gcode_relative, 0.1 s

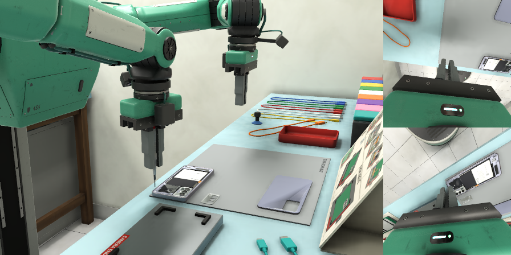R 450 -125 70, 0 0 -100, 36 93 0, 8. L 521 198 132, -1 0 -100, -1 -100 0, 8. Base. Camera 807 -786 337, -38 89 -26, 92 39 0

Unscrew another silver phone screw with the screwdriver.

T1 G91 G1 X0.5 Y0.3 Z0.0 A0.0 B-0.1 C-12.3 S0.0
T2 G91 G1 X0.0 Y0.0 Z0.0 A0.0 B0.0 C0.0 S9.2
